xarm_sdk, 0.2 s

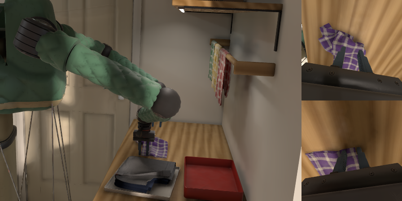R 572 106 814, 1 0 -100, -96 27 -1, 28. L 676 291 910, 0 0 -100, 96 -27 0, 33. Base. Camera 251 -1641 1529, 19 95 -23, 98 -18 5
right.set_servo_cartesian([572.5, 106.3, 813.7, -179.6, 0.1, -105.5])
right.set_gripper_position(213)
left.set_servo_cartesian([676.4, 290.6, 910.1, -180.0, 0.3, 74.3])
left.set_gripper_position(254)
base.move(0.0, 0.0, 0.0)

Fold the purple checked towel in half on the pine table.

right.set_servo_cartesian([573.8, 106.0, 809.4, -180.1, 0.1, -105.5])
right.set_gripper_position(174)
left.set_servo_cartesian([677.0, 290.6, 910.3, -179.9, 0.2, 74.3])
